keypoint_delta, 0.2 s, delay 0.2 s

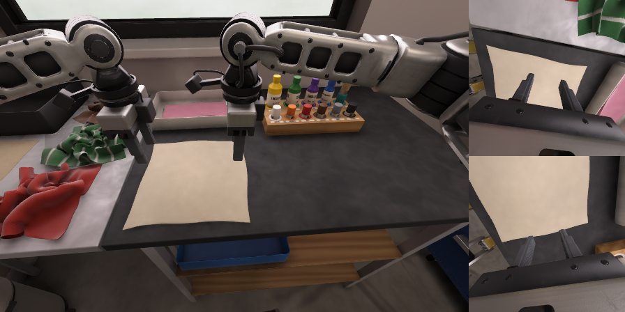R 7 287 319, -4 100 1, -4 -1 100, 50. L -196 288 312, 2 100 1, -3 -1 100, 50. Base. Head -8 45. Camera 367, 0 71 71, 100 0 0

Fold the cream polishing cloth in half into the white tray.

R501551483501498497501500497 L502550485500501497500499497 B500500500
